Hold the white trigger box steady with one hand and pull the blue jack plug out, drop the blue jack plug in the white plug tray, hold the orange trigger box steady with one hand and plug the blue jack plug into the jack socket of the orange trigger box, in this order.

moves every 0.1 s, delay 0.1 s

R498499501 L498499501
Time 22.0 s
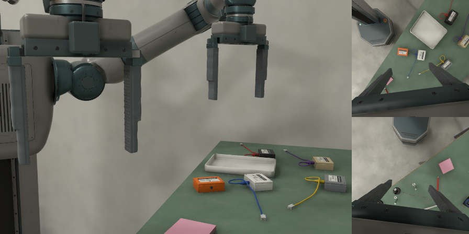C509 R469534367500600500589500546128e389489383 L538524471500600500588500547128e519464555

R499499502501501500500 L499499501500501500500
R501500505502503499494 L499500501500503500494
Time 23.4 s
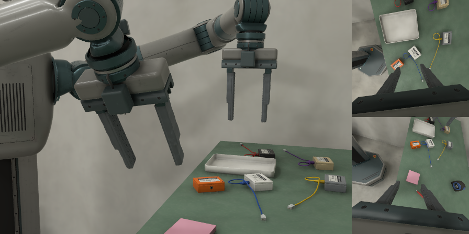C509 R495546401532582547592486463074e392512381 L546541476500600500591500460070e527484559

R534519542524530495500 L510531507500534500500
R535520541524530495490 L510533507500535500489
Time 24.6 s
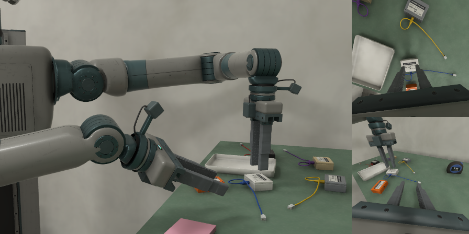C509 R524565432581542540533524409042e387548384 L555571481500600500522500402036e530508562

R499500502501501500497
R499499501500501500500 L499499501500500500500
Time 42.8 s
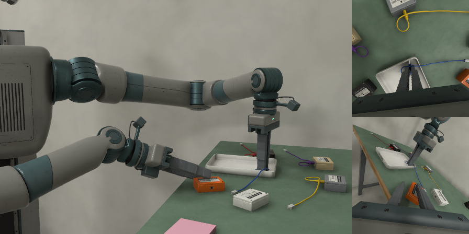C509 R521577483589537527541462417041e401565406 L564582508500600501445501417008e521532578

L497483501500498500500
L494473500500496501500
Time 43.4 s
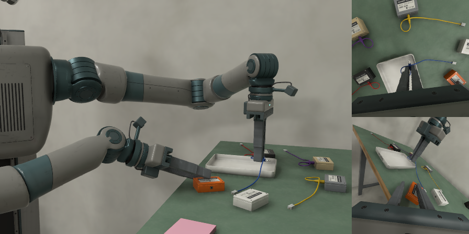C509 R521577483589537527541462417041e401565406 L559572504501600500467501406008e523530576

L480498470500462501500
L479500470500462501500
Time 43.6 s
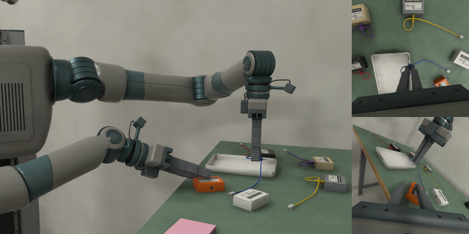C509 R521577483589537527541462417041e401565406 L555571498500600501490501401008e525526573

L479500470499462500500
L480500471499462500500
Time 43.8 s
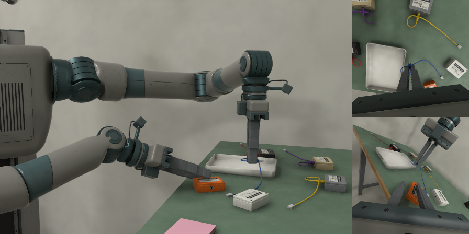C509 R521577483589537527541462417041e401565406 L552571493500600501514501401008e527523571

L480500471499462500500
L480500470500461500500
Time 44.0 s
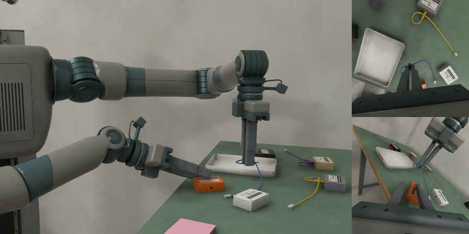C509 R521577483589537527541462417041e401565406 L548571488500600500536500407008e528520568

L479499470500461500500
L479499470500462500500
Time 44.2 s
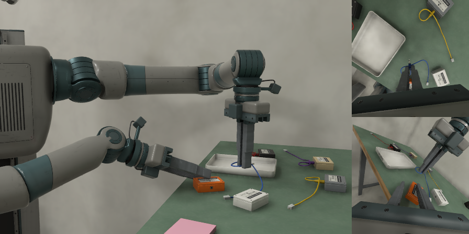C509 R521577483589537527541462417041e401565406 L544571482500600501558500418008e530515564

L480500471499462500500
L480500471499462500500
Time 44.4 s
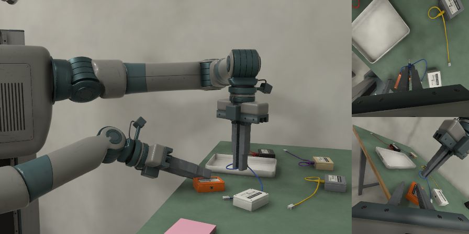C509 R521577483589537527541462417041e401565406 L541571477501600501575500434008e532511560

L480500471499462500500
L479500470500462501500e507479473
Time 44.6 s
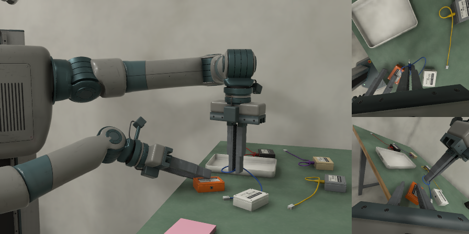C509 R521577483589537527541462417041e401565406 L537571471501600500589500454008e533507556

L479500470500462501500
L480501470500461500500
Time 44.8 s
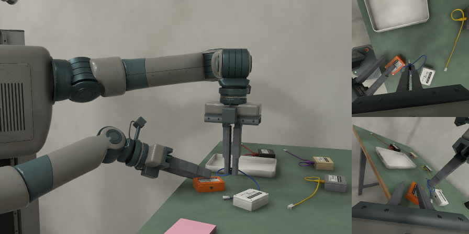C509 R521577483589537527541462417041e401565406 L533571466500600501597500476008e534503550

L481506474499464500500
L482515480499467500500
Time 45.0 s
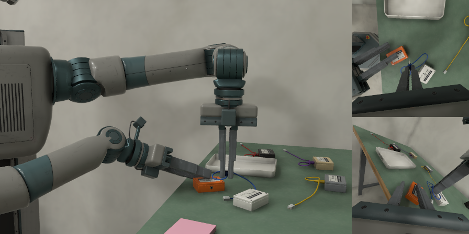C509 R521577483589537528541462417041e401565406 L530572461500600501600500499008e535499544

L486522489499476500500
L492524497e501496493
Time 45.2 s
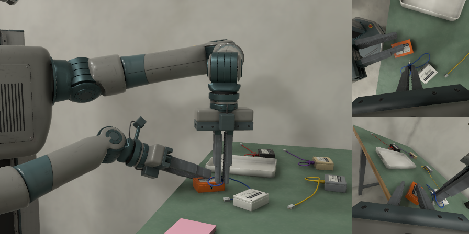C509 R521577483589537528541462417041e401565406 L527577458500600501598500519008e535498541

L496519502499495500500e500497498
L498513503e499495500
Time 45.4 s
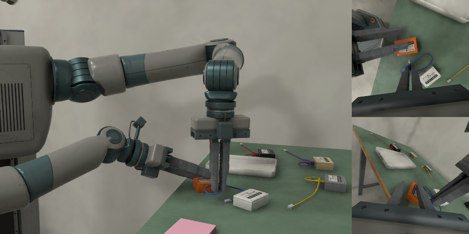C509 R521577483589537528541462417041e401565406 L526580458500600500598500520008e535497541

L499507502
L500503501
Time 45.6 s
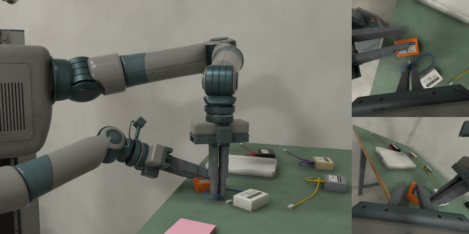C509 R521577483589537527541462417041e401565406 L526581459500600500598500521008e535496541

hold
hold
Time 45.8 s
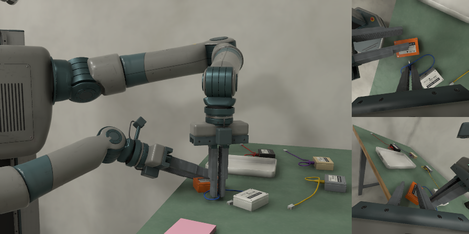C509 R521577483589537528541462417041e401565406 L526581459500600500598500521008e535497541

hold
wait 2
L500500501
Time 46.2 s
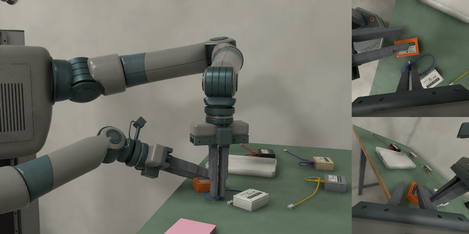C509 R521577483589537528541462417041e401565406 L526581459500600500598500521008e535497541

hold
L499501503
L499501504
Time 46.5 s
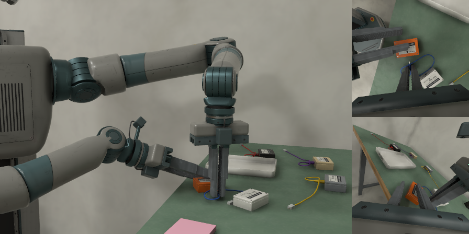C509 R521577483589537528541462417041e401565406 L526581459500600500598500521008e535497541

L498501506500499501500
L498500507
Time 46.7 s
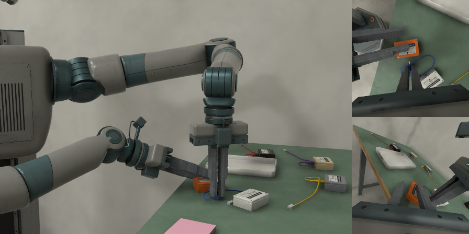C509 R521577483589537528541462417041e401565406 L526582460500600500598500521008e535497543

L498500507
L499500507
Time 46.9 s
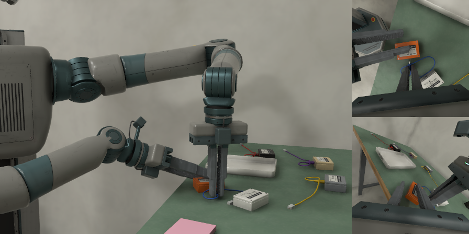C509 R521577483589537527541462417041e401565406 L525582461499600500598501522008e535498544

L499500507
L499500507
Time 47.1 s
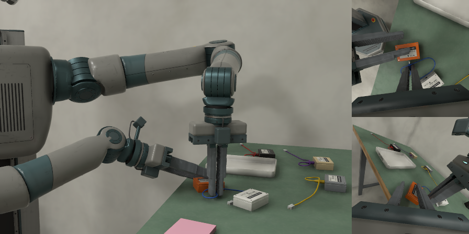C509 R521577483589537528541462417041e401565406 L525582462499600500598501522008e535499545

L498500507
L498500508
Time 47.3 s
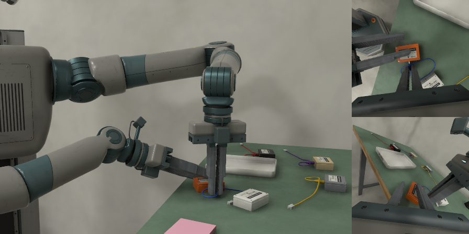C509 R521577483589537528541462417041e401565406 L525582463500600499598501522008e535500547

R499520498 L498501509501500500500
L498501509
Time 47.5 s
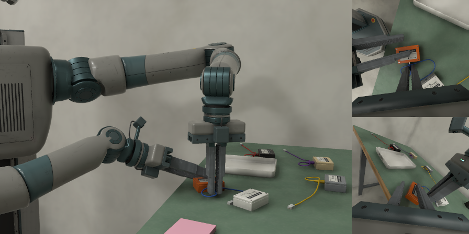C509 R521577483589537528541462417041e401565406 L525581464500600499598500522008e534501548

L498501510
L498501511
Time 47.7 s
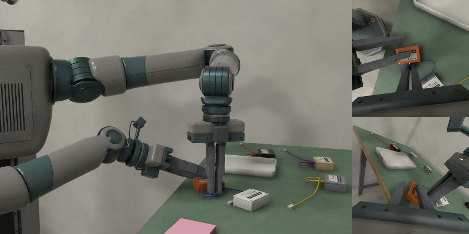C509 R520577484589537528542463417040e401565406 L525581465500600498598500522008e534502549

L497501511
L497501510
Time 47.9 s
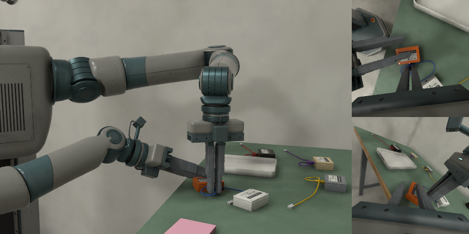C509 R520577484588537529542463417040e401565406 L525581466500600498598500522008e534503551

L498501508
L498501506
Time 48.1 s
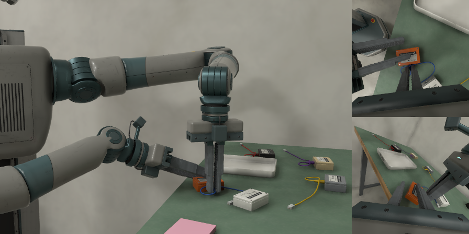C509 R520577484588537529542463417040e401565406 L524581466500600498598500522008e534503551

hold
hold
L498501505
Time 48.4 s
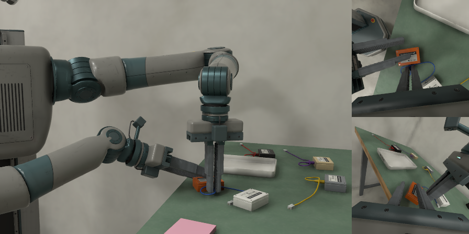C509 R520577484588537529542463417040e401565406 L524581466500600498598500522008e534503552

L499501504
L499501502
L500501500
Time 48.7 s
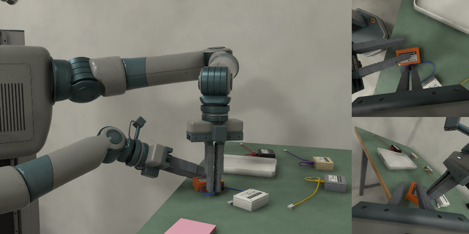C509 R520577484588537529542463417040e401565406 L524581466500600498598500522008e534503551

L500501499
L500501498
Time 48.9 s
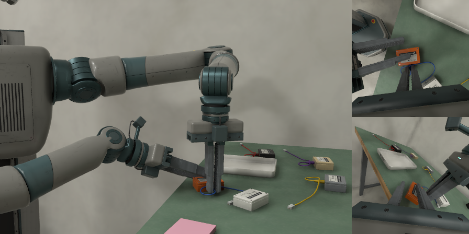C509 R520577484588537529542463417040e401565406 L524582466500600500598500522008e534502550

hold
R500520495
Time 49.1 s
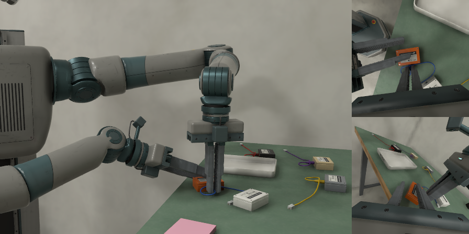C509 R520577484588537529542463417040e401565406 L524582466500600500598500522008e534501549

hold
hold
L500500499500500500510
